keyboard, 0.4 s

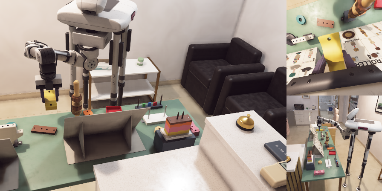R -351 757 1045, 0 100 0, 94 0 34, 50. Base. Camera 1061, 7 55 83, 99 -12 0

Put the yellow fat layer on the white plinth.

> d71 r47 w71 x11
